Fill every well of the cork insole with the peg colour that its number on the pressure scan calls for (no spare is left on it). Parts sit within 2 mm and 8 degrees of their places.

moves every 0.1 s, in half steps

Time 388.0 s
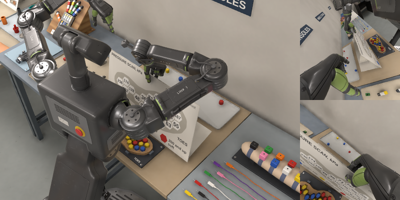C545 R489771549486598489562517576000t515536624i523551625m504549625r490543556l478542551e546719493 L434751618500600500416500554063t515506624i515401626m506456574r490460566l478461560e359729596

R504508502m501493496
R510504507
R520506517
R528508527
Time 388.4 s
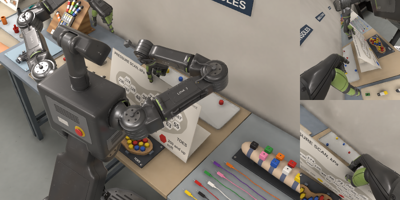C545 R493773552486598489563517576000t515537624i523551625m506550625r490543556l478542551e547721493 L434751618500600500416500554063t515506624i515401626m506456574r490460566l478461560e358729596

R533512533
R535516536e505510496
R533516533
R529514528
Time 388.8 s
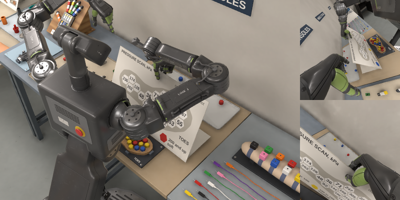C545 R500777560486598489562518576000t515537624i523552625m506550625r490543556l478542551e548723493 L434751618500600500416500554063t515506624i515401626m506456574r490460566l478461560e359729596

R523510520503500500500
R515506514m499491495
R508500507
R504498502
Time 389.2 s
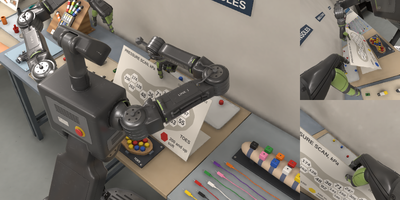C545 R503778563485598490562517576000t515537624i523552625m505551625r490543556l478542551e548725493 L434751618500600500416500554063t515506624i515401626m506456574r490460566l478461560e358729596

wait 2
Rt500512496i499494497m500493496
Rt500504499i500498499m500498499
Rt500499500i500501500m500501500
Rt500497500i500503500m500503500
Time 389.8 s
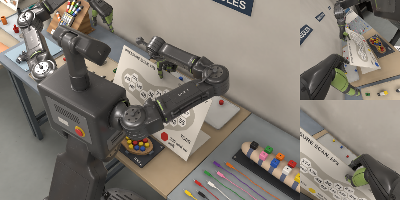C545 R503778563486598490562517576001t515536624i524553625m506551626r490543556l478542551e548725493 L434751618500600500416500554063t515506624i515401626m506456574r490460566l478461560e359729596

Rt500495500i499505500m500505500
Rt500483500i501519500m499517500r500498504l500498504
Rt500484500i500516500m500520500r500499504l500499503
Rt500490500i500513500r500498507l501498506
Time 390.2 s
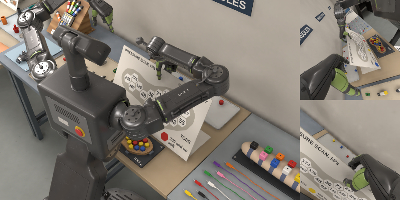C545 R503778563486598490562517576029t515523624i524568625m505566625r490541559l478540553e548725493 L434751618500600500416500554063t515506624i515401626m506456574r490460566l478461560e359729596

Rm501507500l501500503
Rr500500504l500500503
Rr500500502l500500502
Rr500500502
hold
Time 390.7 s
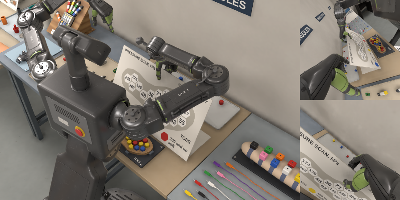C545 R503778563486598490562517576038t515520624i523573625m506573625r490541565l478540558e548725493 L434751618500600500416500554063t515506624i515401626m506456574r490460566l478461560e359729596

R503488500l500500501
R504478502r500500501
R507462502
R508448504l501499501
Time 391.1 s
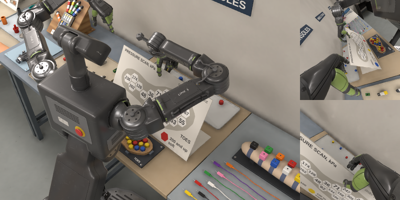C545 R504774564486598490562517576038t515520624i523573625m506573625r490541566l478540559e548723493 L434751618500600500416500554063t515506624i515401626m506456574r490460566l478461560e359729596

R500436497
R492428489
R489432486
R490444483
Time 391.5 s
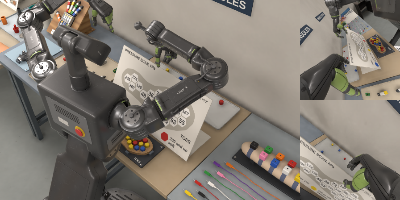C545 R502758563485598490562517576038t515520624i523573625m506573625r490540566l479539560e546717492 L434751618500600500416500554063t515506624i515401626m506456574r490460566l478461560e359729596

R492458486
R496470491
R498486494
hold
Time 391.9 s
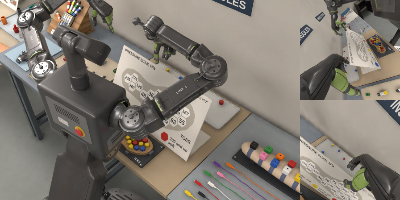C545 R501753561485598490562517576038t515520624i523573625m506573625r490540566l479539560e545713491 L434751618500600500416500554063t515506624i515401626m506456574r490460566l478461560e359729596

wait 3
R502498496
R505500494
hold
hold
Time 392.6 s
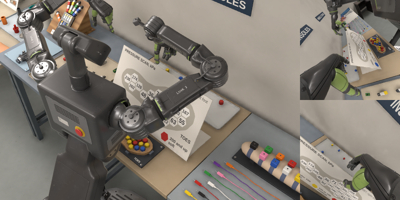C545 R502754561485598490562517576038t515520624i523573625m506573625r490540566l479539560e546714491 L434751618500600500416500554063t515506624i515401626m506456574r490460566l478461560e359729596

hold
hold
hold
hold
